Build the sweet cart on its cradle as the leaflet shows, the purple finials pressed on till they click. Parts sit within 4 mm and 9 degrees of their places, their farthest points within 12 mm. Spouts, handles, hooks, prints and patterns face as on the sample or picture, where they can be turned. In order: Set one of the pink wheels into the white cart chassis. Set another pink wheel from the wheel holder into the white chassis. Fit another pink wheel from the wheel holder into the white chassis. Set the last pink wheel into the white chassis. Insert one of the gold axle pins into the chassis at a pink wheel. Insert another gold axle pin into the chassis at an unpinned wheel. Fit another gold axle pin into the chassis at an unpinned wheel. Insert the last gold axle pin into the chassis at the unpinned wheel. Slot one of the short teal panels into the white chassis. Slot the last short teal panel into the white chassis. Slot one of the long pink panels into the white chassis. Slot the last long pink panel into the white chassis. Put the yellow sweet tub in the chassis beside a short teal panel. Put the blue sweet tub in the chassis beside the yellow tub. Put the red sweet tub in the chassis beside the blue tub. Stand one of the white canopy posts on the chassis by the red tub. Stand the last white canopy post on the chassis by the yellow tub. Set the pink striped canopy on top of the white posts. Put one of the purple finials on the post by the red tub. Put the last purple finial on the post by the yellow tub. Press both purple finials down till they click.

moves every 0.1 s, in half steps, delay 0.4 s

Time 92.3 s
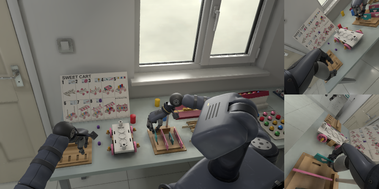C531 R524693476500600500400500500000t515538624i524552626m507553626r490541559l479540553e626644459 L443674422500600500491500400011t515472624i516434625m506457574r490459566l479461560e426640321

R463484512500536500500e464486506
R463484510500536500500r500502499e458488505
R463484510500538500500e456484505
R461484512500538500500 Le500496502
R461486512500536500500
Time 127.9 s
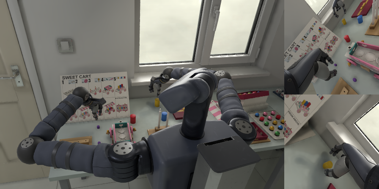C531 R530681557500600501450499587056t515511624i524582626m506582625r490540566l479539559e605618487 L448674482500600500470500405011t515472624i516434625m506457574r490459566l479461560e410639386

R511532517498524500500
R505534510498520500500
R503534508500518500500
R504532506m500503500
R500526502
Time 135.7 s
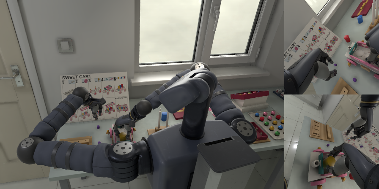C531 R483687459499600500406499534028t515523624i524566625m506568625r490542556l478542551e574604479 L448674482500600500470500405011t515472624i516434625m506457574r490459566l479461560e410639386

Rt500496500i500504500m500504500
Rt500492500i500511500m500509500r500500503l500498504
R500500500500502500500t500495500r500499503l500499503
R500496500r500499507l501498506
R500480500l501500503
R504464502l500500503
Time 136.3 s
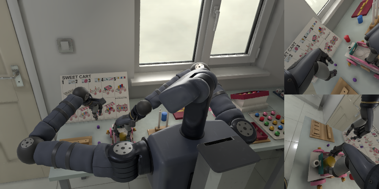C531 R483687459499600500406499533037t515519624i524570625m506572625r490541556l478542551e574604479 L448674482500600500470500405011t515472624i516434625m506457574r490459566l479461560e410639386

R511460519r500500502l500500502
R521468541r500500502
R534482566r500500502e554492509
R545492585l500500501e563498512
R548500593r500500501
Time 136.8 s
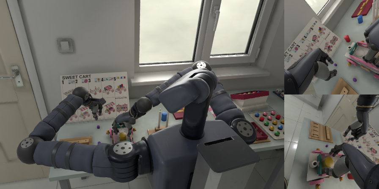C531 R483682459499600500406499534049t515515624i524579625m506579625r490540564l478540557e575602478 L448674482500600500470500405011t515472624i516434625m506457574r490459566l479461560e410639386

R550506593
R554508592l501499501
R558508590500498498500
R565508584e564526508
R569510581e564526504
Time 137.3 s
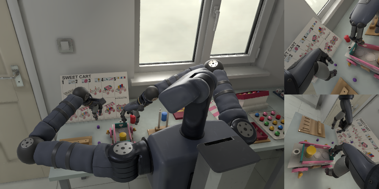C531 R493679480499600500406499534049t515515624i524579625m506579625r490540566l478540559e590601481 L448674482500600500470500405011t515472624i516434625m506457574r490459566l479461560e410639386

R573508575e566530502
R578508571e568530498
R584508565e568530494
R586510560e567530490
R589512558e563532488
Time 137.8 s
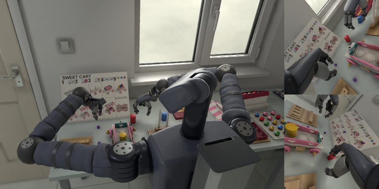C531 R510681503499600500406499533049t515515624i524579625m506579625r490540566l479539560e608608484 L448674482500600500470500405011t515472624i516434625m506457574r490459566l479461560e410639386

R587516556e557534488
R575524549e545530489
R560530538
R535536522
R513534509500500498500
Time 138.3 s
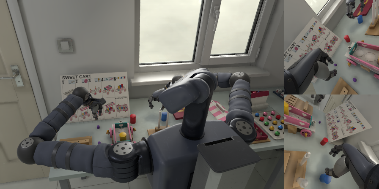C531 R534684520499600500406499533049t515515624i524579625m506579625r490540566l479539560e626617482 L448674482500600500470500405011t515472624i516434625m506457574r490459566l479461560e410639386

R502520502
R500508500
R500500498
hold
R500500500
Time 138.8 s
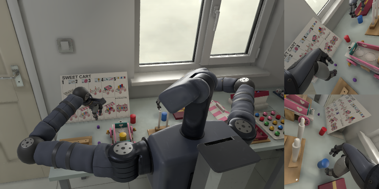C531 R544692527500600500406500533049t515515624i524579625m506579625r490540566l479539560e633624480 L448674482500600500470500405011t515472624i516434625m506457574r490459566l479461560e410639386

R500512496
R498522494
R500528496
R500530498
R500528498
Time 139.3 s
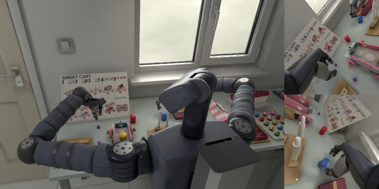C531 R544693527500600500406500533049t515515624i524579625m506579625r490540566l479539560e633624480 L448674482500600500470500405011t515472624i516434625m506457574r490459566l479461560e410639386

R500524500
R500514500
hold
hold
Rt500504500i500496500m500496500
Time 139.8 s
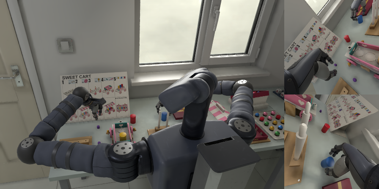C531 R544700526500600500406500533049t515515624i524579625m506579625r490540566l479539560e633628481 L448674482500600500470500405011t515472624i516434625m506457574r490459566l479461560e410639386

R500500500502498500500t500505500i500495500m500495500
Ri500495500m500495500
R500500500500500500500t500504500i499495500m500495500
Rt500504500i500495500m500495500
Rt500504500i500495500m500495500
Rt500504500i500495500m500495500
Rt500501500i500495500m500495500
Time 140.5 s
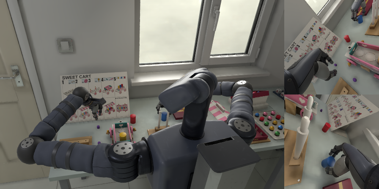C531 R544702526500600501405500532041t515519624i524575625m506575625r490540566l479539560e633629481 L448674482500600500470500405011t515472624i516434625m506457574r490459566l479461560e410639386

Rt500499500i500497500m500500499
R500496500t501506499m500498499r500500499l500500499
R498480498t501513497i499497499m500496498r500500497l500500498e500482498
R490462495t502518496i499495498m500494498l501500497
R467452484t501515497i499494498m500493498r500500497
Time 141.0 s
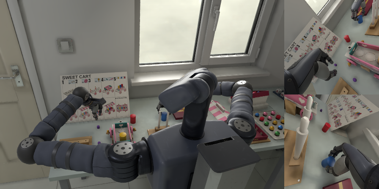C531 R544702526500600500405500533032t515522625i524568626m506569626r490540566l479539560e633629481 L448674482500600500470500405011t515472624i516434625m506457574r490459566l479461560e410639386

R442450470t501514497i499493498m500492498r500500497l501501497
R420452463t500509498i499495499m500494498r500500497
R408458458500502500500r500500497l500500498e437458514
R407462454r500500497l500500498e429456512
R409464450l500500498e427458507
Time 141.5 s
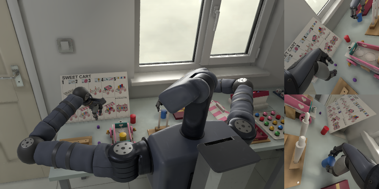C531 R541695524500600500405500533029t515524624i524568625m506569625r490540563l479539557e631624481 L448674482500600500470500405011t515472624i516434625m506457574r490459566l479461560e410639386

R411464444e430462504
R416464439m500495499r500501498l500501498e430464500
R420464433e432460494
R426464427e435458488
R433464422t501510498r499501499l500501499e439458484
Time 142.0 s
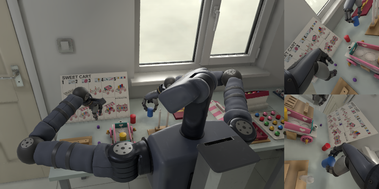C531 R518684513500600500406500533030t515523624i524567625m506568625r490540559l479540553e615614484 L448674482500600500470500405011t515472624i516434625m506457574r490459566l479461560e410639386

R437464416e441458480
R441466412e439458476
R443470412r500502499e442462472
R449482419e443470474
R458494431498500500500e449480477
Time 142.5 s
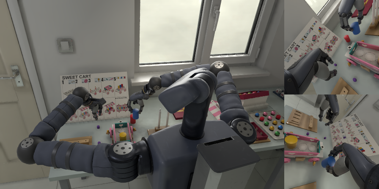C531 R497674494500600501406500534030t515523624i524568625m506569625r490541557l479541551e596603482 L448674482500600500470500405011t515472624i516434625m506457574r490459566l479461560e410639386

R473510456
R489522481
R498518496
hold
hold
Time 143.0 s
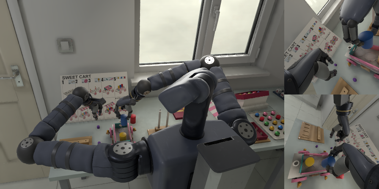C531 R482668472500600500406500534030t515523624i524568625m506569625r490543556l478541551e581593475 L448674482500600500470500405011t515472624i516434625m506457574r490459566l479461560e410639386

hold
R500504500502500504500
R502514500506500506500
R502530500
R500546500
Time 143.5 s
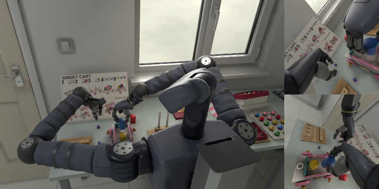C531 R481672470500600500406500534030t515523624i524568625m506569625r490543556l478541551e578594475 L448674482500600500470500405011t515472624i516434625m506457574r490459566l479461560e410639386

R500554498
R500552500e493546522
R500538500e497544520
R502524502
R502512500
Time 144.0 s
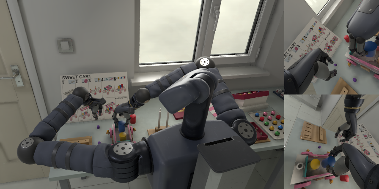C531 R481678470497600502406497533030t515523624i524568625m506569625r490543556l478541551e577597476 L448674482500600500470500405011t515472624i516434625m506457574r490459566l479461560e410639386

hold
hold
hold
Rt501507499i500497500m500495499 Lt500505500i500495500
Rt500502500i500499500m500498500 Lt500513500i500487500
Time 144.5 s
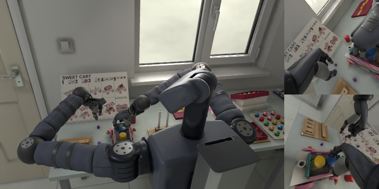C531 R481687470497600502406497534029t515523624i524568625m506569625r490543556l478541551e576605479 L448674482500600500470500405011t515472624i516434625m506457574r490459566l479461560e410639386

Rt500499500i500501500m500501500 Lt500516500i500484500
Rt500498500i500502500m500502500
Rt500497500i500504500m500504500
Rt500496500i500504500m500504500
Rt500493500i500509500m500508500r500498504l500500503
R500496500t500495500l500499503 L504500502
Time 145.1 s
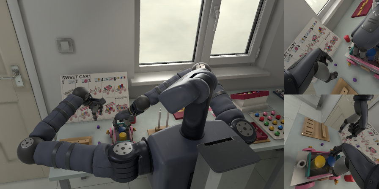C531 R481687470497600502406497533031t515522624i524568626m506569626r490543556l478541551e576605479 L448674482500600500470500405027t515482624i516423625m506457574r490459566l479461560e410639386

R500480500r500498507l501498506 L515504513500502500500
R504460500500498500500r500500504l500499504 L533508524500506500500
R524454502500490500500r500500504l500500503 L552512539502510500500
R546458501500480498500r500500502l500500502 L563514550502512500500
R574470501498470498500r500500502e584482507 L571516555502512500500
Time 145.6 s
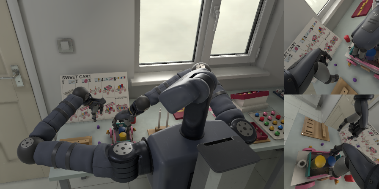C531 R481687470498600502406497533046t514516624i524577626m506577626r490541559l478541553e576605479 L448674482500600500470500405037t515489624i516418625m506457574r490459566l479461560e410639387

R594480500498466498500r500500502e607496513 L573518555502512498500
R606488499498464498500l500500501e617514513 L571518557502512498500
R606490499498462498500r500499501e620528510 L571516557502512498500
R604492499498464498500e616540503 L571516557504512500500
R598494498498466498500e606544497 L571518557504512500500
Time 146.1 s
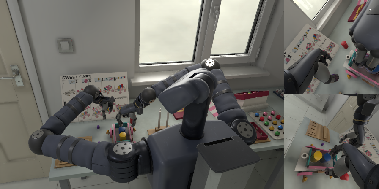C531 R490677470498600502402498520049t514515624i524579626m506579626r490541564l478540558e588599480 L462677493500600501462501408037t515489624i516418625m506457574r490459566l479461560e414641401

R576496499498472498500l501499501 L571522555502512498500
R552498499498480498500 L567526552502512498500
R528500500 L553532543502510498500
L538536530502508500500
L519534515502506500500e517512515
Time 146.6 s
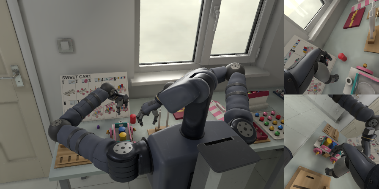C531 R518674469499600501401499488049t514515624i524579626m506579626r490540566l478540559e619606481 L481682509502600503451503413037t515489624i516418625m506457574r490459566l479461560e425644420

L506530504e504508502
L500518500
hold
hold
L500512498
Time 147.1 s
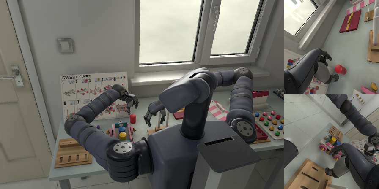C531 R525674469499600500402499479049t514515624i524579626m506579626r490540566l479539560e626610480 L494691519503600504444504417037t515489624i516418625m506457574r490459566l479461560e435649431

L500524498
L500530498
L500528500
R500500500500498500500 L500526500
L500524500
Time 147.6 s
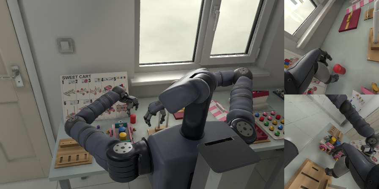C531 R525674469500600500402500479049t514515624i524579626m506579626r490540566l479539560e626610480 L494694519503600504444505418037t515489624i516418625m506457574r490459566l479461560e435650431

L500514500
hold
hold
Lt500495500i500504500
L500500500500498500500t500494500i500505500
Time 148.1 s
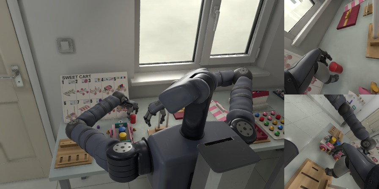C531 R525674469500600500402500478049t514515624i524579626m506579626r490540566l479539560e626611480 L494701518503600504444505418037t515489624i516418625m506457574r490459566l479461560e435654430

hold
Lt500496500i500505500
Lt500497500i500505500
Lt500497500
Lt500496500i500504500
Lt500496500i499504500
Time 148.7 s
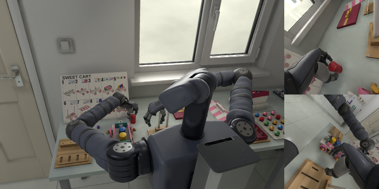C531 R525674469500600500402500478049t514515624i524579626m506579626r490540566l479539560e626611480 L494702519503600504444505417029t515483624i516422625m506457574r490459566l479461560e435654430

Lt500496500
L500498500500502500500t500496500i500504500
Lt500499500i500501500
L502496500t500495499i501506499m500500499r500500499l500500499
L500482498t500489497i501512497m500500497r500500497l501500497
L498462496t501486497i502514497
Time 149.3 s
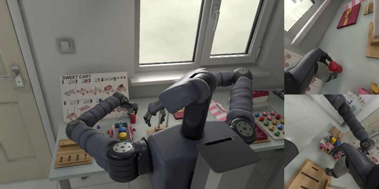C531 R525674469500600500402500478049t514515624i524579626m506579626r490540566l479539560e626611480 L494702519503600504444505417021t515478624i515429625m506457574r490459566l479461560e435654430

L493442482m500500497r500500497
L486428465t501486497i502514497m500500497r500500497l501499498
L477426446m500500497l501500498e458460463
L472430432m500500497r500500497l500500498
L469436424m500500497r500500497l500500498
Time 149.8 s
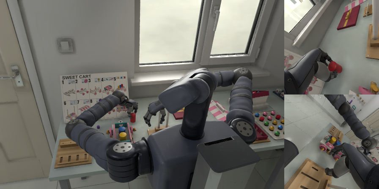C531 R525674469500600500402500478049t514515624i524579626m506579626r490540566l479539560e626611480 L494698518503600504444505418018t515476624i515430625m506457572r490459564l479461557e435652430

L467442418
L465448416m500500497r500499497l500499498
L467454416
L471466426
L476484440498502500500m500499498r500499499l500499499
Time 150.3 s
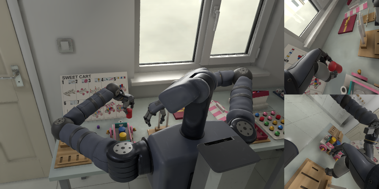C531 R525674469500600500402500478049t514515624i524579626m506579626r490540566l479539560e626610480 L488679503503600505444505417018t515476624i516431625m506456567r490460560l479461554e424644419

L484506463
L493520484
L498516496r499499499l500499499
hold
hold
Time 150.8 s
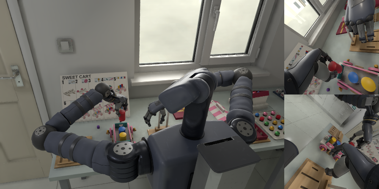C531 R525674469500600500402500478049t514515624i524579626m506579626r490540566l479539560e626610480 L479669483503600505444505418018t515476624i516431625m506456564r490459557l478459552e414640402

hold
L502514502
L502528502500500498500
L500540500
L500546500e497510490
L500546500
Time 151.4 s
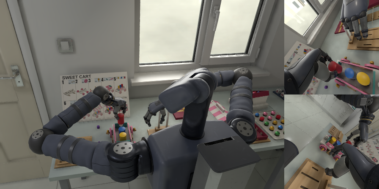C531 R525674469500600500402500478049t514515624i524579626m506579626r490540566l479539560e626610480 L479672481503600504443505418018t515476624i516431625m506455563r490457556l478458551e413641399

L500538500
L500528500
L500518500
L500510500
hold
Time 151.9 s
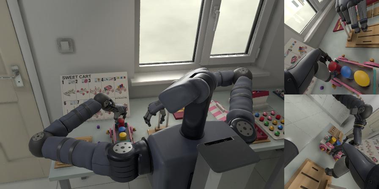C531 R525674469500600500402500478049t514515624i524579626m506579626r490540566l479539560e626610480 L479682481504600504443505418018t515476624i516431625m506455563r490457556l478458551e413644398

hold
Rt501504500i500496500m500495499 Lt502490498i501510498
Rt501505500i500495500m500494499 L500500500500498500500t500497499i500503499
Ri500494500 Lt500501500i500499500
Rt500504500i500494500m500495500 L502500498500500500500t499502500i500498500
